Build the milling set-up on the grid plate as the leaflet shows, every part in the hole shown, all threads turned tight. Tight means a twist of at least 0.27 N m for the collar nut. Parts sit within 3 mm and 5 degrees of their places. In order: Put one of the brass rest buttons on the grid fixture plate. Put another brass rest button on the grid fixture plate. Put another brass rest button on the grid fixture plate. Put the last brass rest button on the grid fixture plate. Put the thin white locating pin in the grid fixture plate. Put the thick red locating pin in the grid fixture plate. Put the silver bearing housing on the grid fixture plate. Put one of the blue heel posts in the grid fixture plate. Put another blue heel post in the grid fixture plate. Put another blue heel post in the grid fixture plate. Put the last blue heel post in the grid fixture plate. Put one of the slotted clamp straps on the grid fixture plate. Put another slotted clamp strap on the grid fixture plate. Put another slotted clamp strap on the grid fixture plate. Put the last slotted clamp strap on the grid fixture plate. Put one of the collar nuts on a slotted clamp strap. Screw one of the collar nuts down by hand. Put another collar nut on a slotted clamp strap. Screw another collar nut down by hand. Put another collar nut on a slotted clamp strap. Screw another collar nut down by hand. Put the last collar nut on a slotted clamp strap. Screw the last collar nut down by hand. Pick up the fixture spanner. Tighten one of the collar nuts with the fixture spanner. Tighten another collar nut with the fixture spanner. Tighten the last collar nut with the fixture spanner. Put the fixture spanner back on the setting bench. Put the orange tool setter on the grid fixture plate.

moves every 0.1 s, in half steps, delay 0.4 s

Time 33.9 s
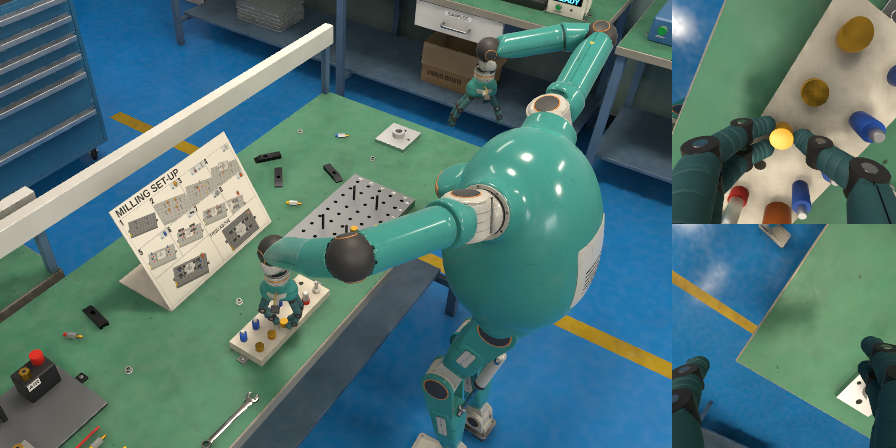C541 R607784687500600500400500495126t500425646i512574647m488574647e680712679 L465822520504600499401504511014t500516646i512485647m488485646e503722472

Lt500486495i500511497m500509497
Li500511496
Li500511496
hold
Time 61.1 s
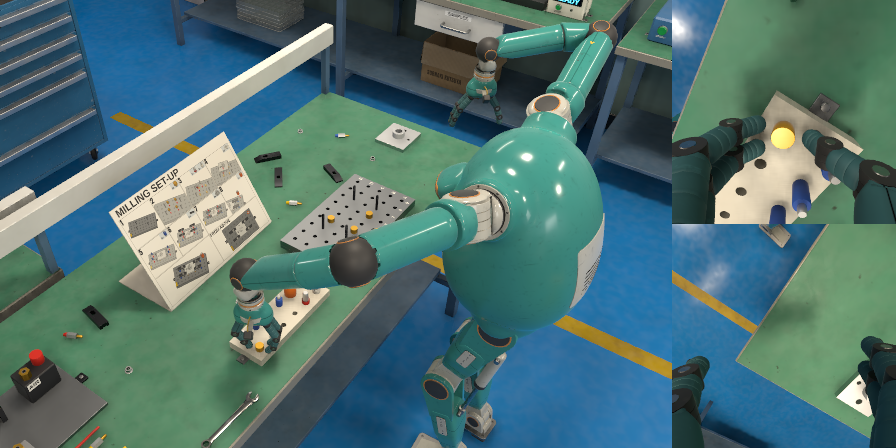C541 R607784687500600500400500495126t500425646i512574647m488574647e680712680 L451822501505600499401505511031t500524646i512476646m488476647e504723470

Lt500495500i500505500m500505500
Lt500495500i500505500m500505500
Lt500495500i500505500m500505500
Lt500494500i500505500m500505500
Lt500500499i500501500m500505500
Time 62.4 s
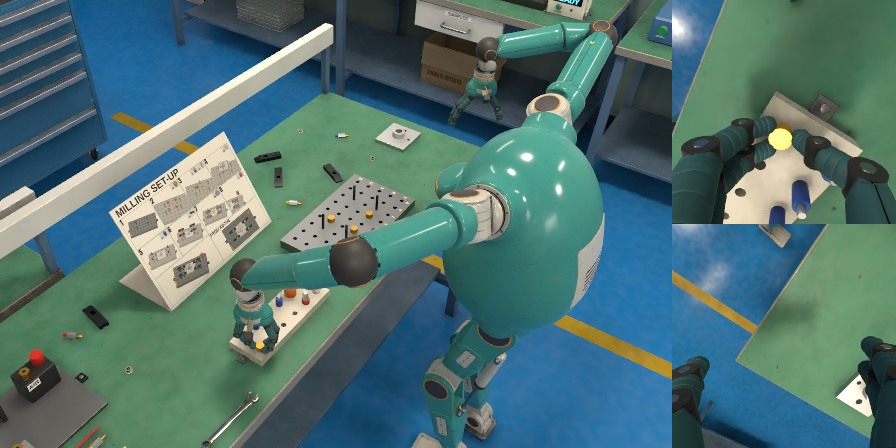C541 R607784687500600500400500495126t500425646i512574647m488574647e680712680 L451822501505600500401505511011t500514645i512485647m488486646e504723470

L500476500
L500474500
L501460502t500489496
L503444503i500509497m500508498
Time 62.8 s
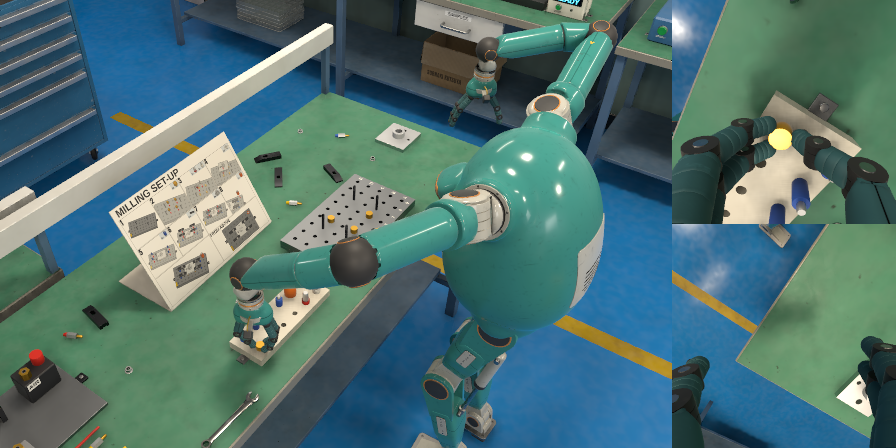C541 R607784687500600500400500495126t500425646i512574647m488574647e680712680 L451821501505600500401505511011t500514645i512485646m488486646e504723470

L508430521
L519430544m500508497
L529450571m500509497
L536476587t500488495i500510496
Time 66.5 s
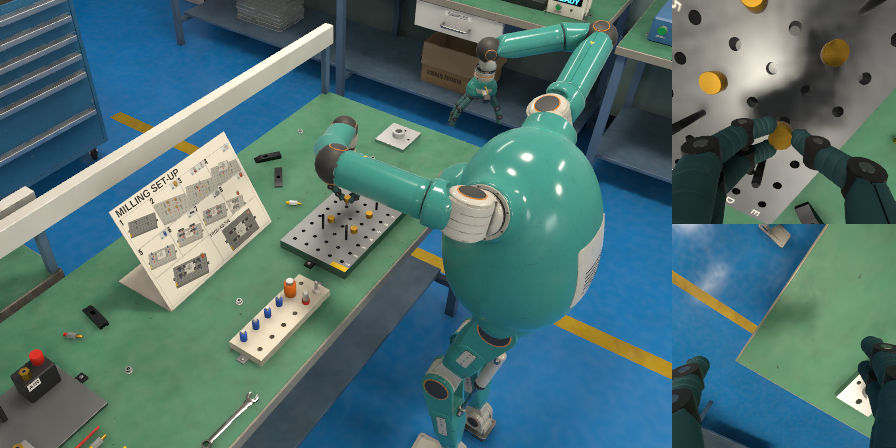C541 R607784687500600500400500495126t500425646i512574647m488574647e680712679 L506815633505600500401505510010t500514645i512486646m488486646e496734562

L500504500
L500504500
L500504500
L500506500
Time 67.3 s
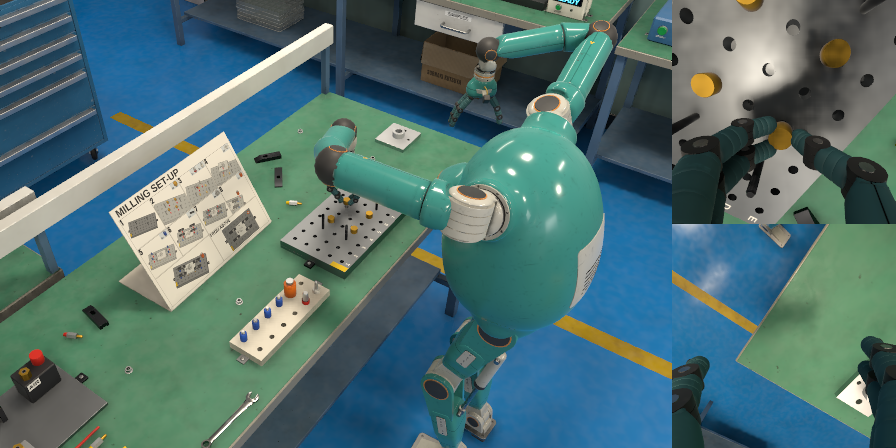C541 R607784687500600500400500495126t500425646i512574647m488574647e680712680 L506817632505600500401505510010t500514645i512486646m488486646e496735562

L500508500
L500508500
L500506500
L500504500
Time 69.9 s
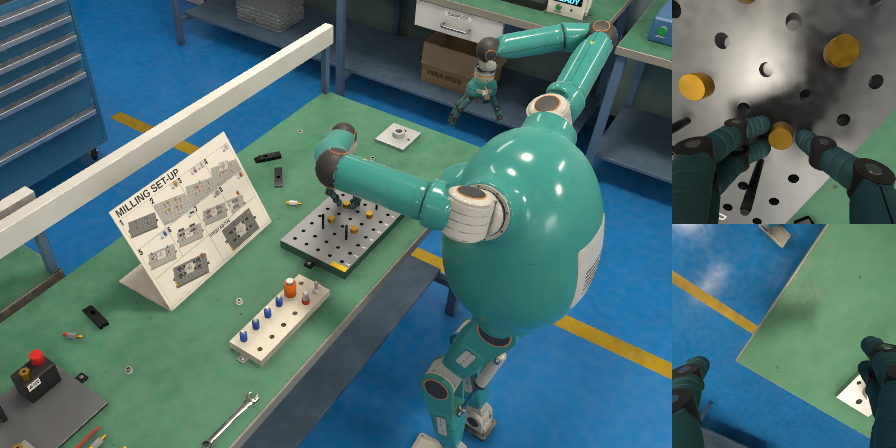C541 R607784687500600500400500495126t500425646i512574647m488574647e680712679 L506821633505600500401505510024t500521645i512479646m488480646e496737562

hold
Lt500499500
hold
Lt500498501
L500488500t500498501
L500466500501498502500t500497500
L500442500501498504500t500498500
L502428499500500506500
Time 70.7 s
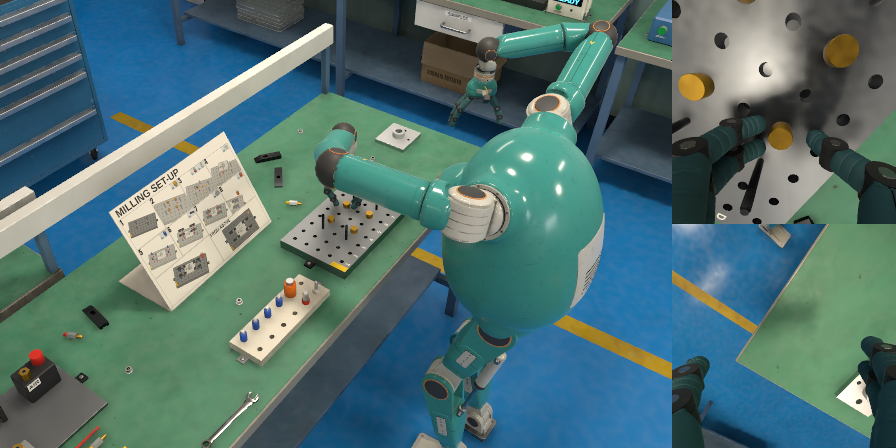C541 R607784687500600500400500495126t500425646i512574647m488574647e680712679 L506821633505600500401505510034t500528645i512477646m488477646e496737562

L502430499
L500444500499500502500
L500466500501500502500
hold
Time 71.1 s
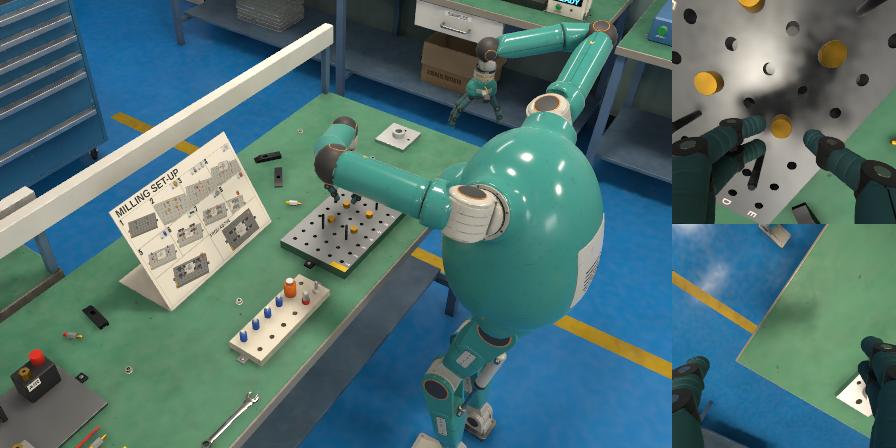C541 R607784687500600500400500495126t500425646i512574647m488574647e680712679 L506814633503600500400503509031t500525646i512477646m488477646e496733561

L500498500
hold
hold
Lt500503501i500497501m500497501
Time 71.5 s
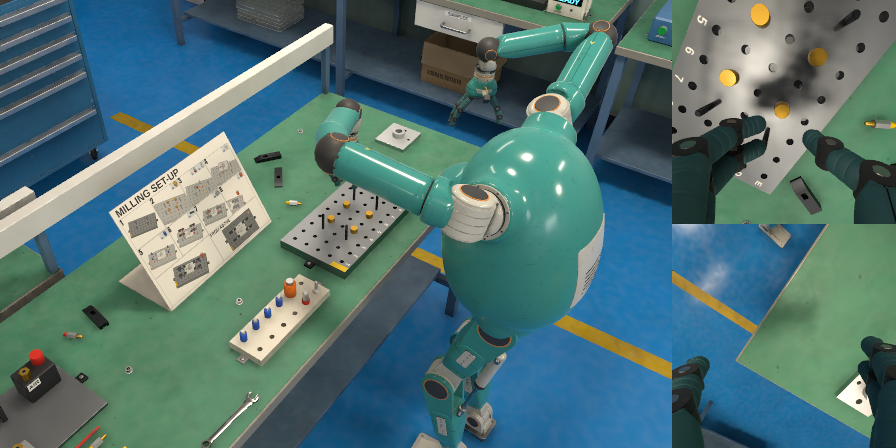C541 R607784687500600500400500495126t500425646i512574647m488574647e680712679 L506802632500600500400500510031t500525646i512477646m488477646e496725560

Lt500516504i500484504m500484504
Lt500532504i500466504m500469504
Lt500542499i500461500m500457499
Lt500534496i500466496m500468497
Li500479496m500478496
Lt500509497
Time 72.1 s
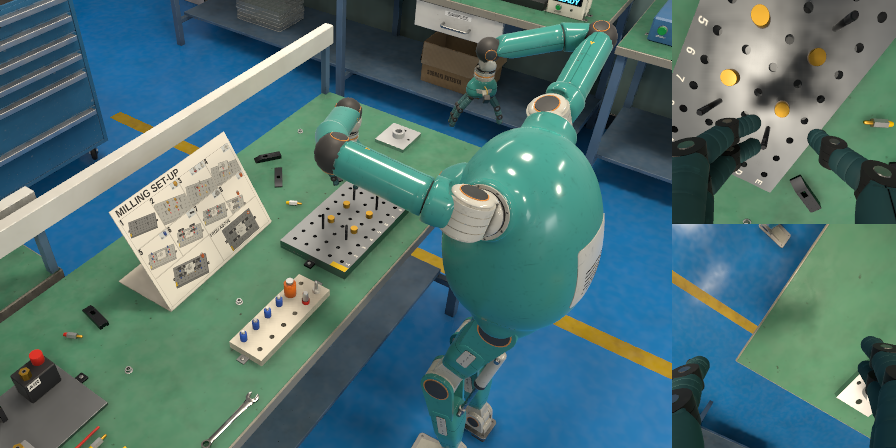C541 R607784687500600500400500495126t500425646i512574647m488574647e680712679 L506801632500600500400500510049t500534649i512467649m488467649e496725560

Li500496499
Li500500499m500500499
L495500483500504500500t500487500i500509500m500509500
L489500457500508500500i500512500m500512500
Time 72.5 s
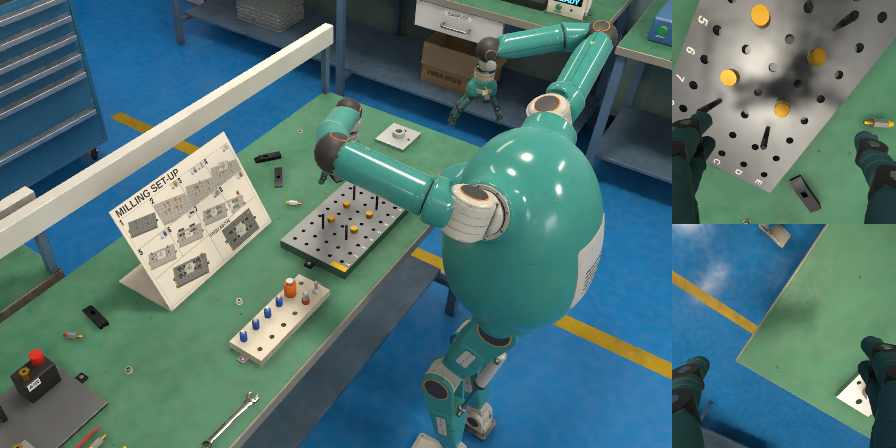C541 R607784687500600500400500495126t500425646i512574647m488574647e680712679 L506801632500600500400500510126t500573646i512428647m488428648e496725560

L482502430500512500500t500488500i500511500m500511500
L478504413500516500500t500493499i500510499m500510499
L476504405498516501500t500495500i500510500m500511500
L476502403498516499500t500495500i500511500m500511500
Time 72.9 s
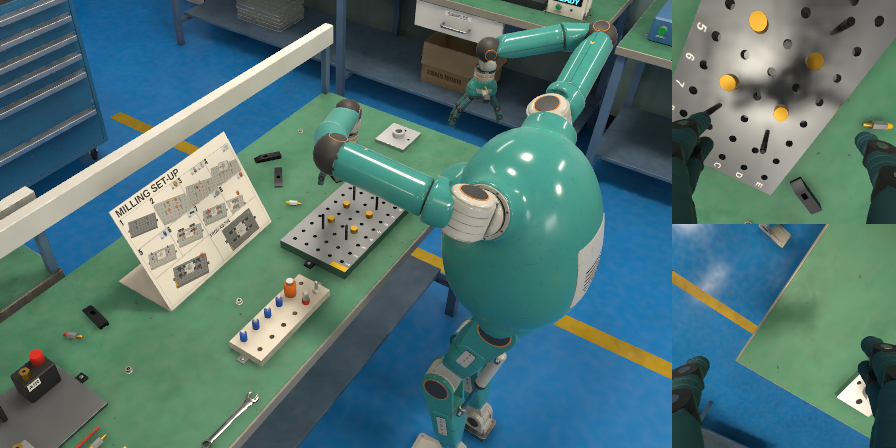C541 R607784687500600500400500495126t500425646i512574647m488574647e680712679 L505801630500600500401500512118t500568646i512432647m488432647e495725558

L476502403499518498500t500495500i500511500m500512500
L476504403500518500500t500493500i500511497m500511496
L477504400498518501500t500492500i500511492m500511491e498486407
L476502403498516501500t500492500i500512486m500513485
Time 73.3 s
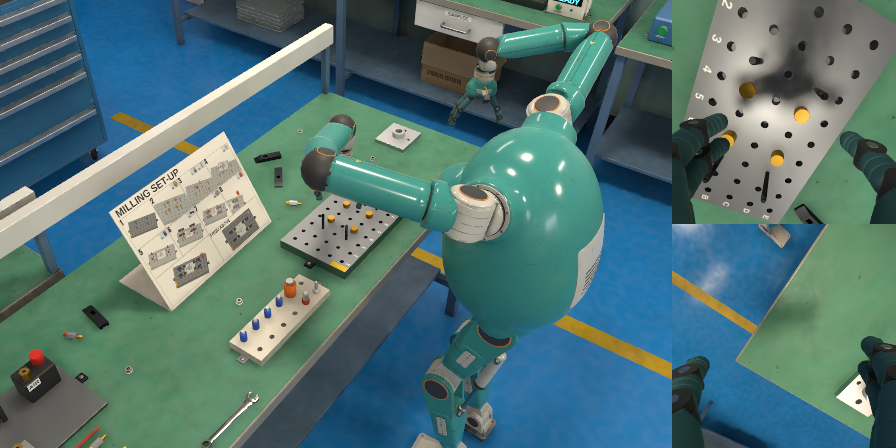C541 R607784687500600500400500495126t500425646i512574647m488574647e680712679 L500802610500600500403500523095t500558646i512445647m488446647e489723542

L476502405498516499500t500492496i500512487m500512488
L477504402499518498500t500491493i500511492m500511493
L476504403500518500500t500491489i500510496m500509497
L476504403498516501500t500488487i500503499m500504499
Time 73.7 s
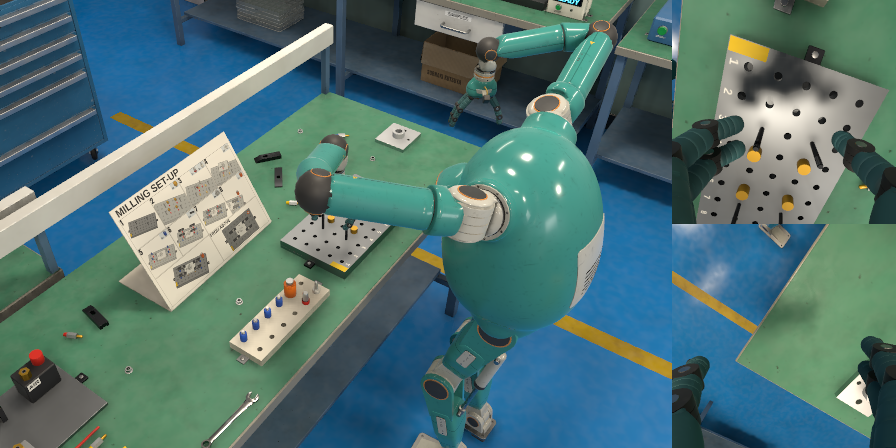C541 R607784687500600500400500495126t500425646i512574647m488574647e680712679 L495802588499600500407499536071t500549646i512461642m488461641e486721520

L476512405498516499500t500490490i500504499m500503499
L477522407499516498500t500492495i500502500
L483534428500512500500t500494499
L489546457498508501500t500500502e509508481
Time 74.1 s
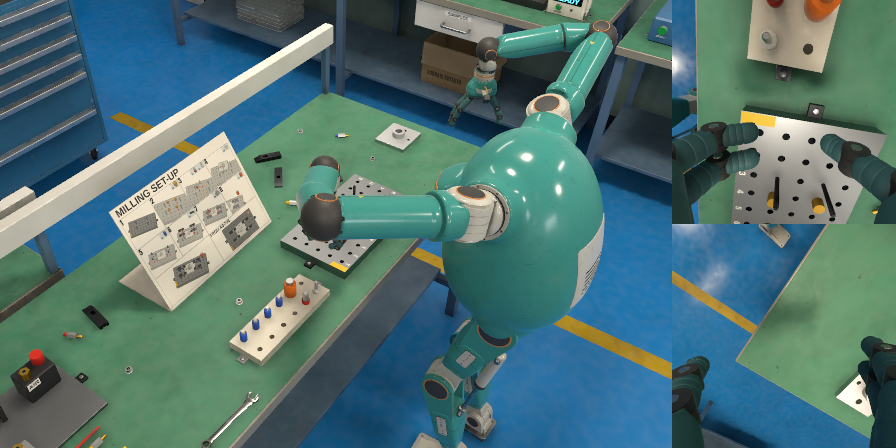C541 R607784687500600500400500495126t500425646i512574647m488574647e680712679 L489803567500600500412499548046t500537637i512474631m488475631e490720498

L495538483498504501500t500498500i500504499m500504499e499502498
L497516497t500497499i500501500m500501500e499502502
Lt500497499i500499500
hold
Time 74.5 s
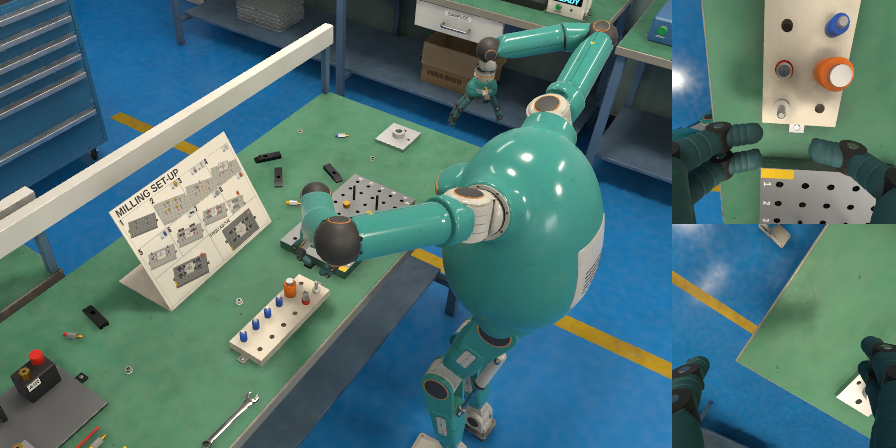C541 R607784687500600500400500495126t500425646i512574647m488574647e680712679 L485809549500600500418500557034t500527629i512476631m488476630e497720482

Li500499500
L500510500
L502528501502502499500
L502538501502504499500
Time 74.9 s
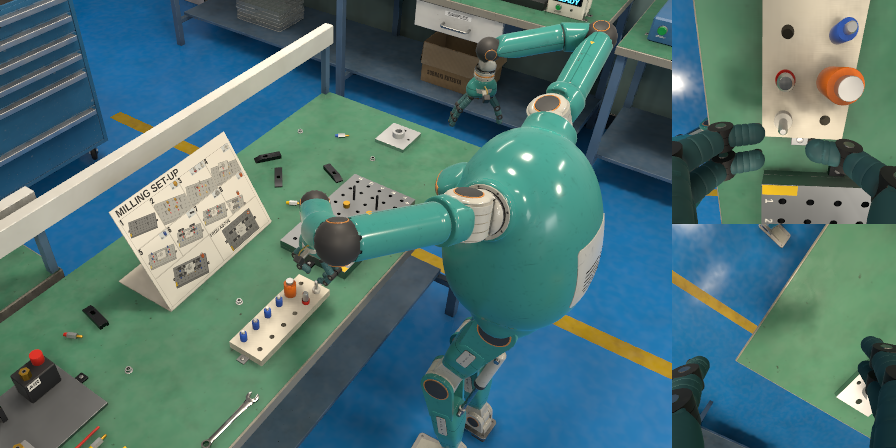C541 R607784687500600500400500495126t500425646i512574647m488574647e680712680 L485813548500600500419500558030t500525629i512477630m488478630e497721482

L500536500500502500500
L500534500
L500534500
L500524500
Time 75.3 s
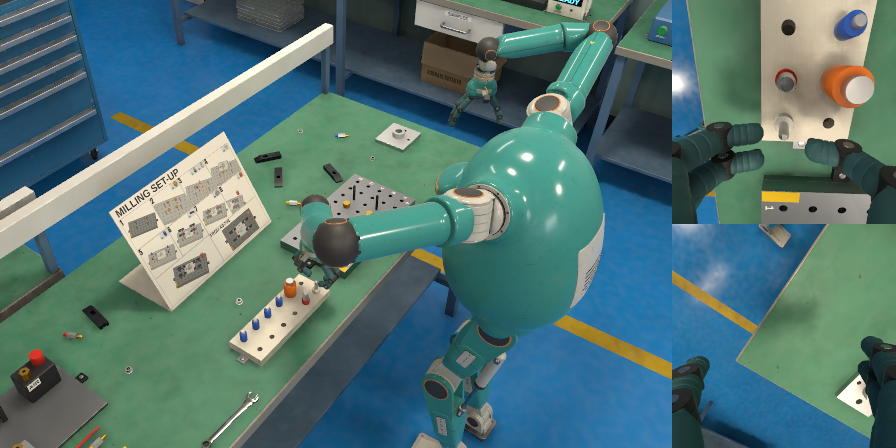C541 R607784687500600500400500495126t500425646i512574647m488574647e680712680 L485817548500600500419500559030t500525629i512477630m488477630e496722482

L500510500
hold
hold
L500500500
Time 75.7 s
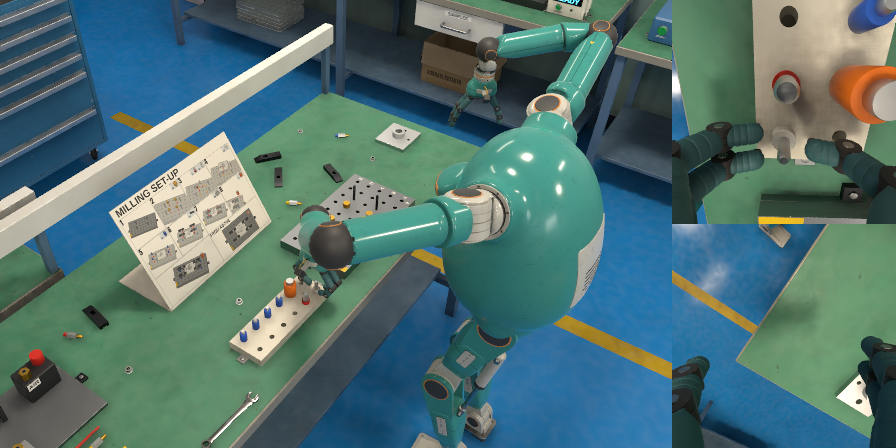C541 R607784687500600500400500495126t500425646i512574647m488574647e680712680 L485824548500600500420500559030t500525629i512477630m488477630e494726484

L500502500
L501506502
L501506502
L500504500
L500504500
L500506500
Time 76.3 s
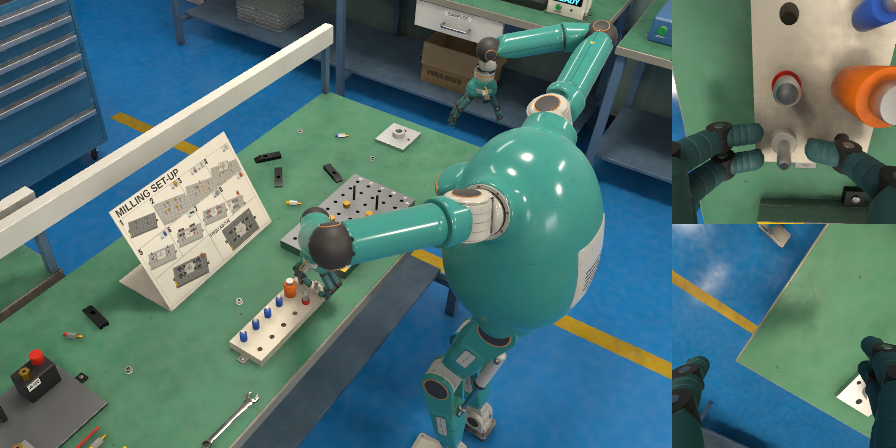C541 R607784687500600500400500495126t500425646i512574647m488574647e680712680 L485825548500600500419500559030t500525629i512477630m488477630e494727485

hold
L500504500
L500504500
L500500500
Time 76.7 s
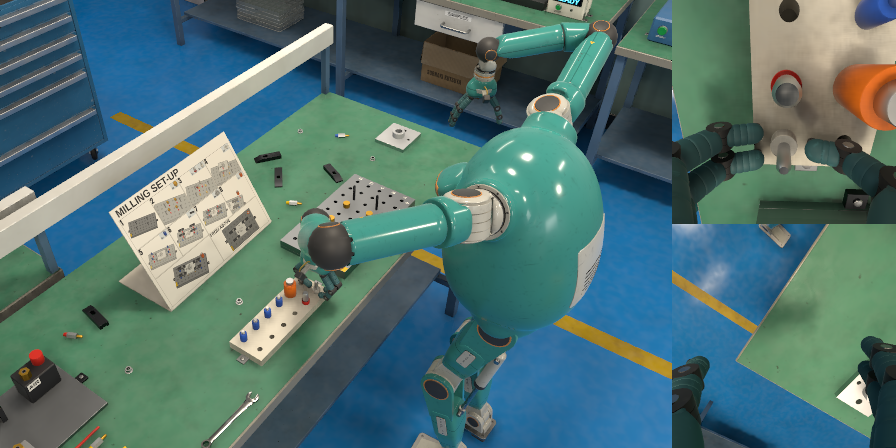C541 R607784687500600500400500495126t500425646i512574647m488574647e680712680 L485826548500600500419500559030t500525629i512477630m488477630e494727485

Lm500499501
hold
hold
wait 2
Lt500498500i500501500m500501500
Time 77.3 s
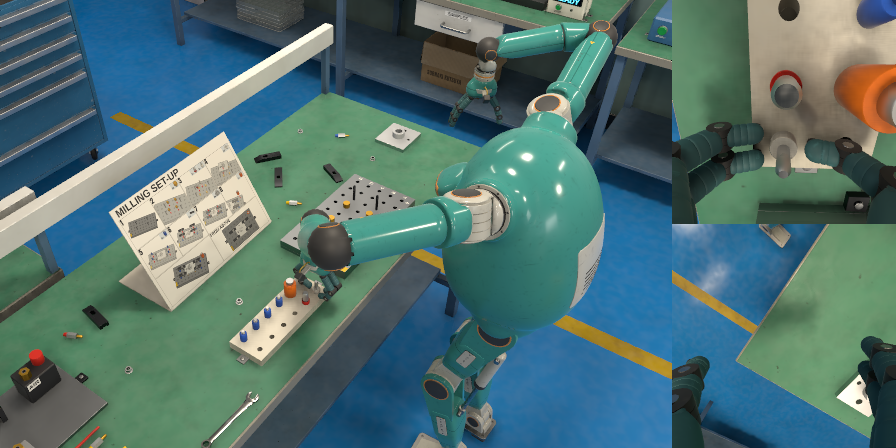C541 R607784687500600500400500495126t500425646i512574647m488574647e680712680 L485827548500600500419500559030t500525629i512477630m488477630e494727485

Lt500495500i500505500m500505500
L500502500
Lt500496500i500505500m500505500
L500502500i500505500m500505500
Lt500498500i500504500m500505500
Lt500497500i500504500m500505500
Lt500497500i500504500m500504500
Lt500499500i500504500m500504500
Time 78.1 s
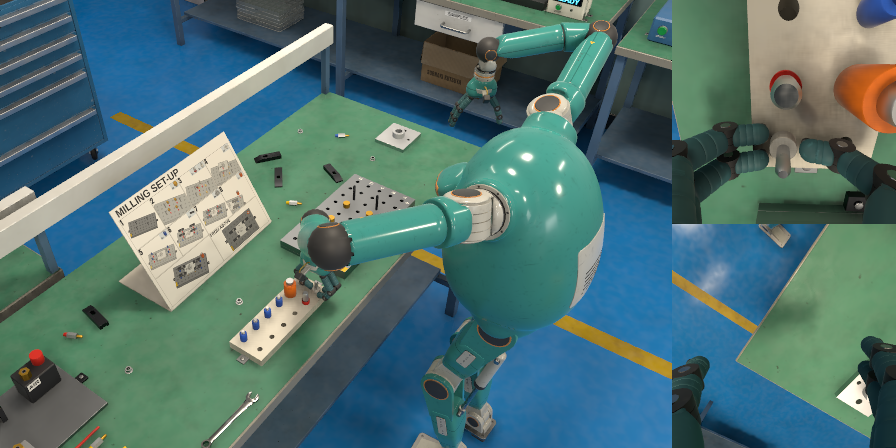C541 R607784687500600500400500495126t500425646i512574647m488574647e680712680 L485827548500600500419500559021t500520629i512481630m488482630e494728485

Li500501500m500500501
Lt500498499i500501499m500501499
Lt500496498i500502499m500502499
hold
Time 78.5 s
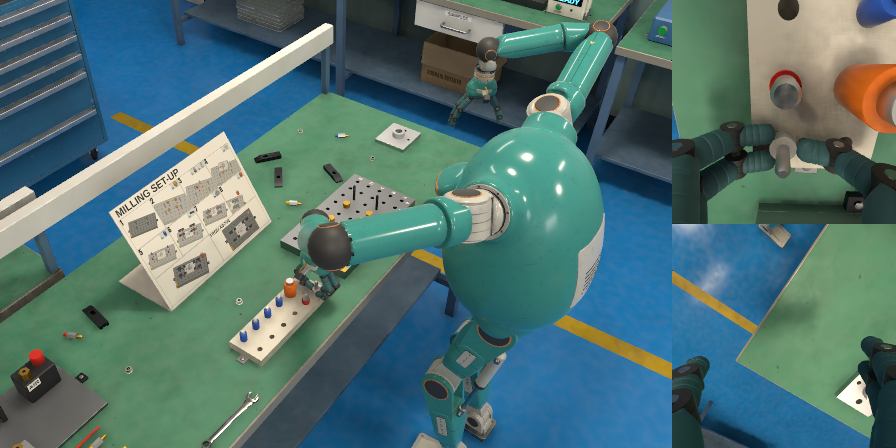C541 R607784687500600500400500495126t500425646i512574647m488574647e680712680 L485827548500600500419500559014t500518629i512486631m488487630e494728485

Lt500495499i500504499m500504499
Lt500496499
hold
Li500504498
hold
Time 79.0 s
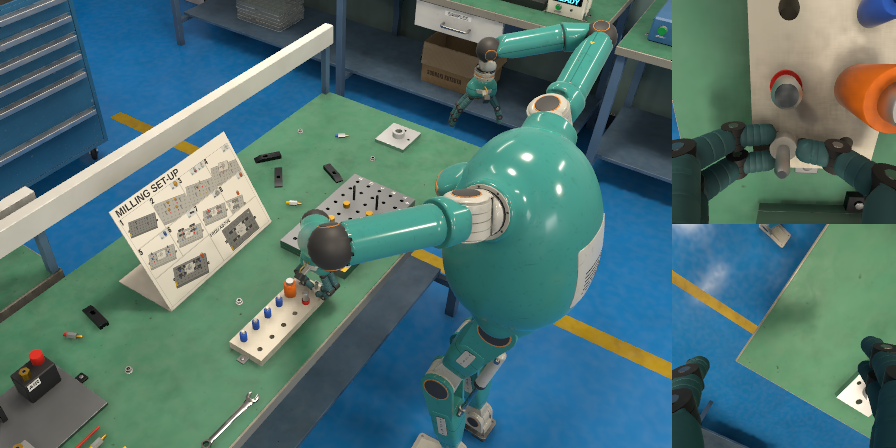C541 R607784687500600500400500495126t500425646i512574647m488574647e680712680 L485827548500600500419500559013t500517629i512486630m488487630e494728485

L500496500
L500484500
L500476500t500497499i500503499m500502499
L500472500
L500458500
L501440502
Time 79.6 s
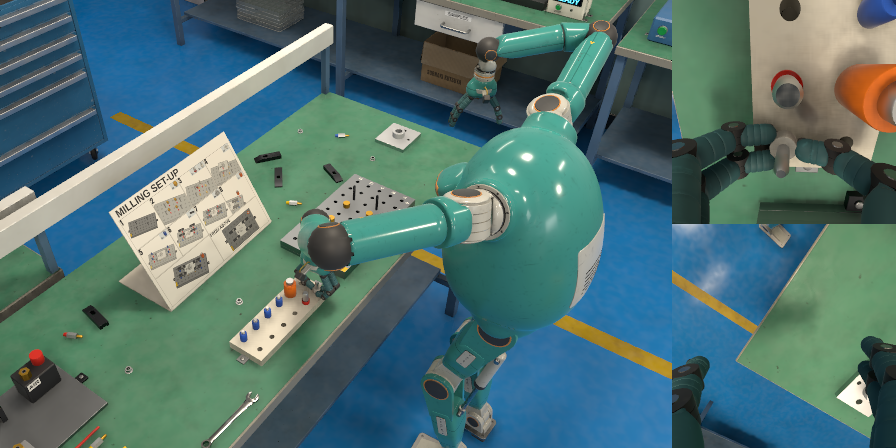C541 R607784687500600500400500495126t500425646i512574647m488574647e680712680 L485826548500600500419500559012t500517629i512486630m488488631e494727485

L504428520t500498499
L510426547
L516444575
L520472594e466494581
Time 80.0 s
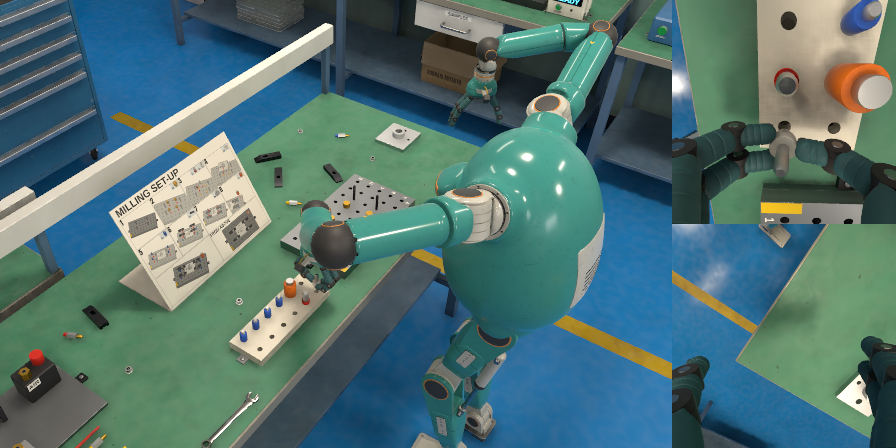C541 R607784687500600500400500495126t500425646i512574647m488574647e680712679 L485818548500600500419500559013t500517629i512486631m488488631e495724483

L520492604
L522498608500498500500
L522500608
L521498606
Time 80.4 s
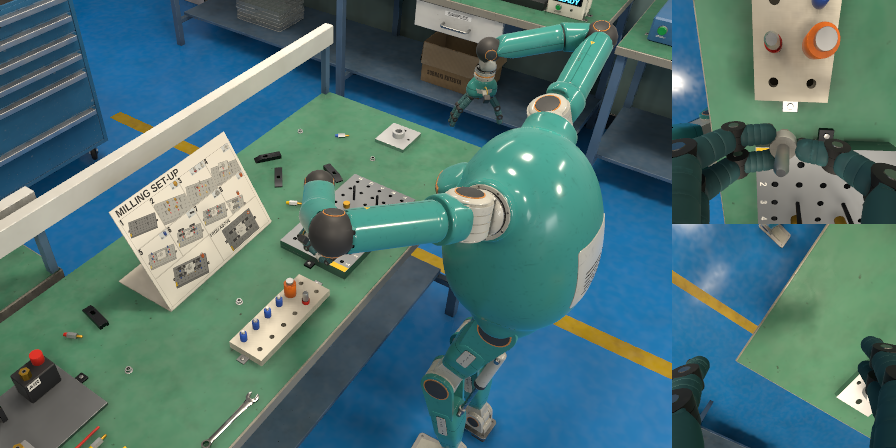C541 R607784687500600500400500495126t500425646i512574647m488574647e680712680 L488804560500600500419500559013t500517629i512486631m488488631e494720487

L523498606e494506606
L523500606
L521502606
L521508606
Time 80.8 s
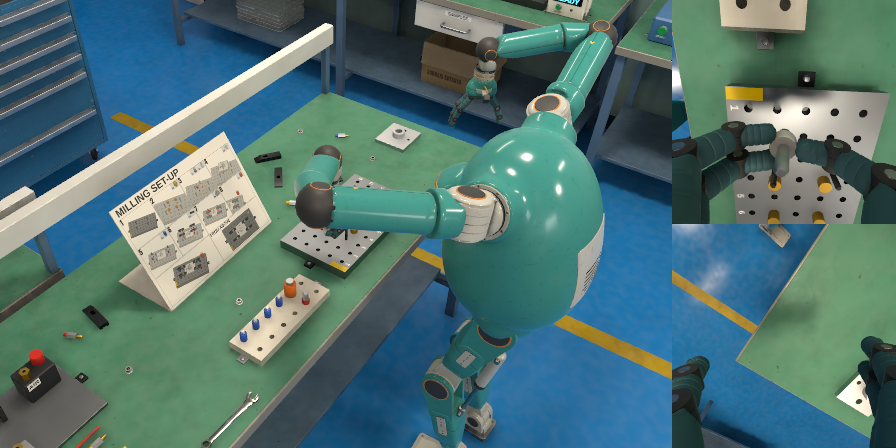C541 R607784687500600500400500495126t500425646i512574647m488574647e680712680 L493804584500600500419500559013t500517629i512486631m488488631e487722510

L521526598500498500500t500497499i500504498m500503498
L519550584m500504498
L513566557t500496499
L504570526502500501500
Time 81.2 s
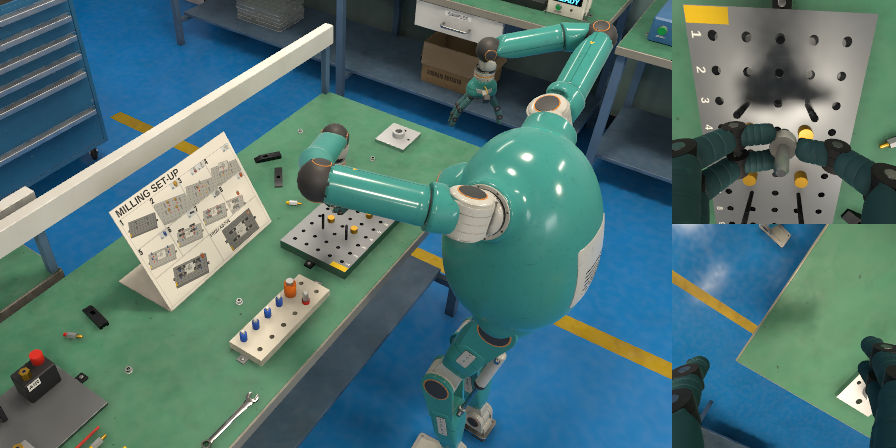C541 R607784687500600500400500495126t500425646i512574647m488574647e680712680 L498804608500600500419501559013t500517629i512486631m488488631e487724534

L500548506t500496498
L500520500
Lm500503498
Lt500498499m500502498
